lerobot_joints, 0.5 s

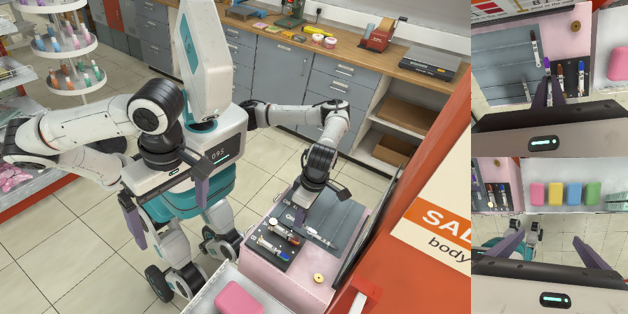R joints -9 143 46 82 -36 115 -148, 336 -285 307, 0 0 -100, 0 -100 0, 128. L joints 110 24 -88 94 -71 99 -99, 434 77 70, 0 1 -100, 16 -99 -1, 10. Torso joints 215. Base. Camera 645 -452 785, -51 54 -67, 69 72 6
{"right_j1.pos": -9.2, "right_j2.pos": 143.1, "right_j3.pos": 45.6, "right_j4.pos": 82.0, "right_j5.pos": -35.7, "right_j6.pos": 114.7, "right_j7.pos": -147.9, "right_grip.pos": 100, "left_j1.pos": 110.2, "left_j2.pos": 23.9, "left_j3.pos": -87.8, "left_j4.pos": 93.5, "left_j5.pos": -70.7, "left_j6.pos": 99.5, "left_j7.pos": -99.4, "left_grip.pos": 8, "t1.pos": 215.1, "forward.pos": 0.0, "left.pos": 0.0, "turn_left.pos": 0.0}

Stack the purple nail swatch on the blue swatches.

{"right_j1.pos": -9.3, "right_j2.pos": 143.2, "right_j3.pos": 45.7, "right_j4.pos": 81.9, "right_j5.pos": -35.6, "right_j6.pos": 114.7, "right_j7.pos": -147.9, "right_grip.pos": 100, "left_j1.pos": 110.3, "left_j2.pos": 8.7, "left_j3.pos": -87.7, "left_j4.pos": 85.2, "left_j5.pos": -70.3, "left_j6.pos": 96.9, "left_j7.pos": -92.8, "left_grip.pos": 0, "t1.pos": 214.5, "forward.pos": -0.1, "left.pos": 0.0, "turn_left.pos": 0.0}
